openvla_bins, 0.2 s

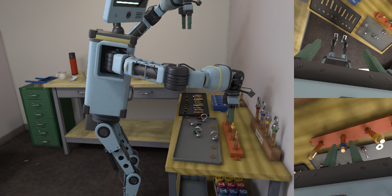R 418 98 1088, 6 95 32, -25 32 -91, 31. L 240 -431 1324, 6 95 32, 10 31 -95, 110. Base. Camera 558, -6 -95 -31

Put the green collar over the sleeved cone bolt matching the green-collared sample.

128 121 126 128 128 128 73 128 128 128 128 128 128 255 128 128 128
